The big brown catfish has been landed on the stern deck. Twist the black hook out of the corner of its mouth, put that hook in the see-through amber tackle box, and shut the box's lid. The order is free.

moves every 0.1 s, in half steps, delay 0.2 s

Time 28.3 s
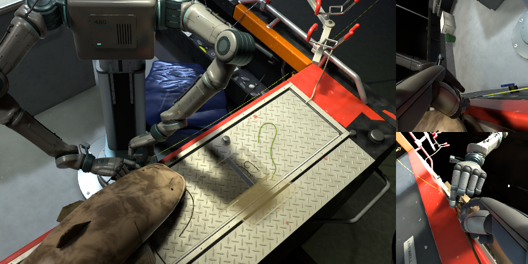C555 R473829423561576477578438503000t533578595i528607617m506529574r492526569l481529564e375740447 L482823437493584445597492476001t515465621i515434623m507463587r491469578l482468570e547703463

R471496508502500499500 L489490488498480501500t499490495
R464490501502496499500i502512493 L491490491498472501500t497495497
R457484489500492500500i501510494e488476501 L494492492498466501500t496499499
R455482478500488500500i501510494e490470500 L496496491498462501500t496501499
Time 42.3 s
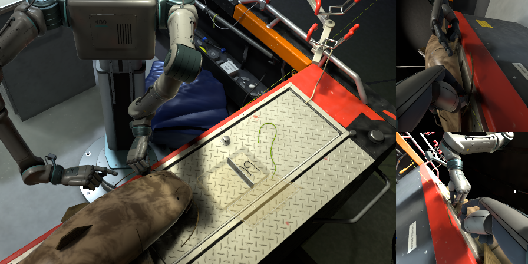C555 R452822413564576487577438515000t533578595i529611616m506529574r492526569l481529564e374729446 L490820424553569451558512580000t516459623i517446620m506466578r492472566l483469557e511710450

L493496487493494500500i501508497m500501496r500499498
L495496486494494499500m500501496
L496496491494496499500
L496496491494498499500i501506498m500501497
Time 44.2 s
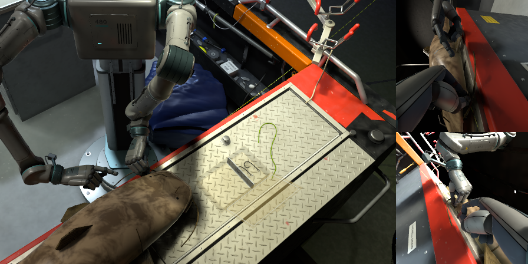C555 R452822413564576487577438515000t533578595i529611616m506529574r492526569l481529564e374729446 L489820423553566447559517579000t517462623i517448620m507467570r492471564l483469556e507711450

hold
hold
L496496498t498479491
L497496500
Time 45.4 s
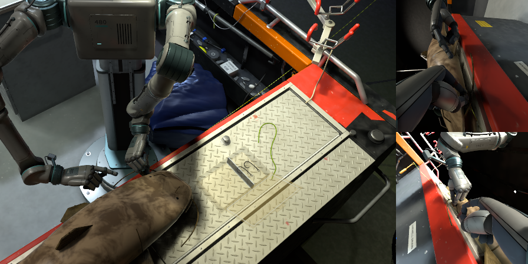C555 R452822413564576487577438515000t533578595i529611616m506529574r492526569l481529564e374729446 L489819425555565448562511578000t515457622i517444621m507467570r492471564l483469556e507710450

L505500507500514500500
L510502515500528500500
L514502517502532496500
L515502514504530495500
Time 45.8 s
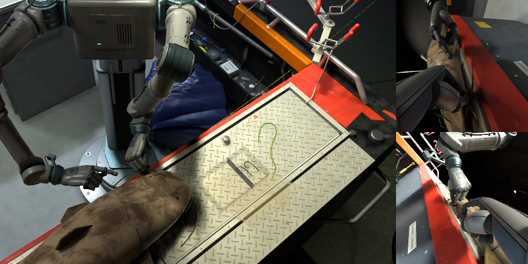C555 R452822413564576487577438515000t533578595i529611616m506529574r492526569l481529564e374729446 L489820426549565442570510571000t515458622i517445621m507467570r492471564l483469556e507709450

L514502512508526487500e508482504
L513504508512520479500
L508502504508510484500
Lt503484493i502509497
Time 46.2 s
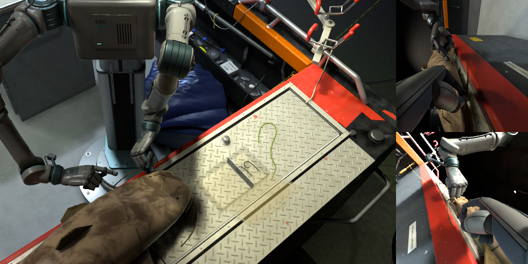C555 R452822413564576487577438515000t533578595i529611616m506529574r492526569l481529564e374729446 L492820429543565437582502557000t514457622i517446620m507467571r492471564l483469556e508705451

hold
L500500500
hold
L505500497503508498500
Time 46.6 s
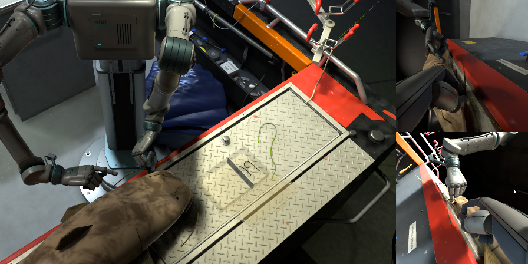C555 R452822413564576487577438515000t533578595i529611616m506529574r492526569l481529564e374729446 L493820429544564437583497555000t514457622i519447620m507467571r492471564l483469556e507704451

L509500491507516495500
L509500489505524497500
L507498490502530499500t503484493i500508497
L503498493500534500500
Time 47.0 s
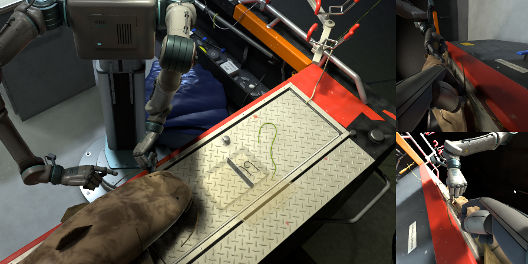C555 R452822413564576487577438515000t533578595i529611616m506529574r492526569l481529564e374729446 L494820428540565436587493548000t515457622i519447620m507467571r492471564l483469556e509702452

L497500495500534500500e518494502
L494500495501522502500
L492500496500510503500
L493500497500504503500
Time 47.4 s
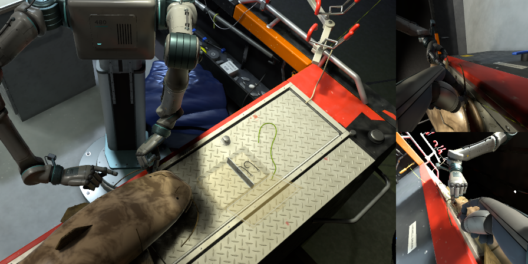C555 R452822413564576487577438515000t533578595i529611616m506529574r492526569l481529564e374729446 L493820426524565428596493526000t514457622i517447620m507467571r492471564l483469556e512700453

L496500498
hold
hold
L497500500500498500500
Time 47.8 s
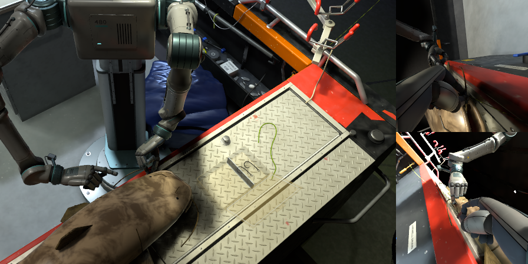C555 R452822413564576487577438515000t533578595i529611616m506529574r492526569l481529564e374729446 L492820426521566427597495523000t515457622i517447620m507467571r492471564l483469556e512701453

L494500499503490500500
L490500497504482502500
L488498497504478502500
L488500497506478501500
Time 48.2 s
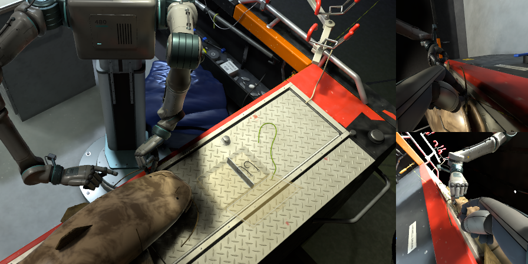C555 R452822413564576487577438515000t533578595i529611616m506529574r492526569l481529564e374729446 L491820425526567430595495530000t516457622i517447620m507467571r492471564l483469556e511700453

L489500495507476503500
L489500495508474504500
L488500494508472504500
L488500494508474504500
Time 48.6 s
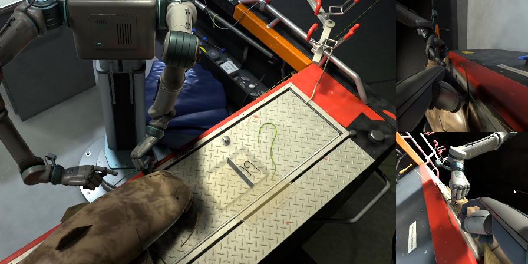C555 R452822413564576487577438515000t533578595i529611616m506529574r492526569l481529564e374729446 L489820425536571439588495547000t516457622i517447620m507467571r492471564l483469556e510699453

L489500495506478505500
L490500497506482505500
L492502499509488506500
L494502499509492506500e523500501
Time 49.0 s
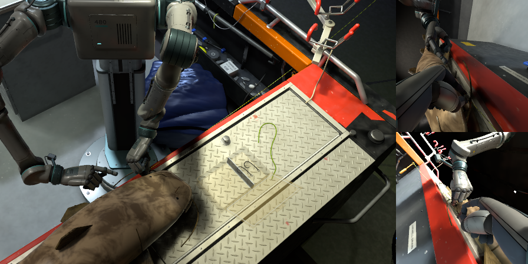C555 R452822413564576487577438515000t533578595i529611616m506529574r492526569l481529564e374729446 L487821424543575450579495561000t516457622i517447620m507467571r492471564l483469556e509699453

L496502498506496505500t503484492
hold
L500500500
hold
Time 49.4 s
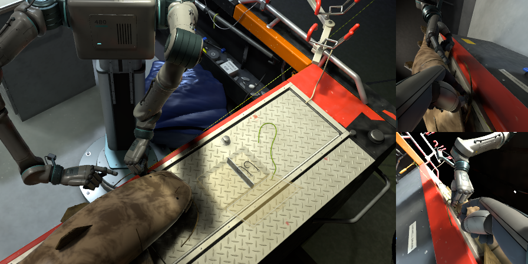C555 R452822413564576487577438515000t533578595i529611616m506529574r492526569l481529564e374729446 L486821424543579456576495564000t516456622i517447620m507467571r492471564l483469556e513699453

Lt501488495i501506498r500500499
L500502500t500496499i500502500
Lt500501500i500499500r499500500
Lt500503500i499497501r499500500
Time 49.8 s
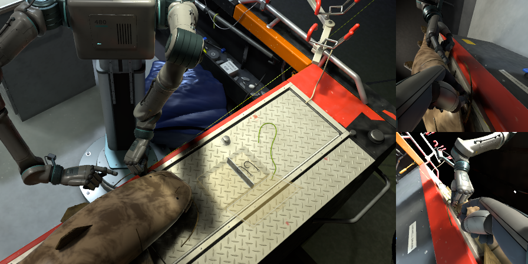C555 R452822413564576487577438515000t533578595i529611616m506529574r492526569l481529564e374729446 L486821424542579456577495564000t516456621i517447620m507467571r492471564l483469556e513699453

Lt500504499i499496501r500500499
Lt500508500i499492502m500500506r500499504l499499504
Lt499507500i499494501m500499511r500499506l500500506
Lm499498511l500500507
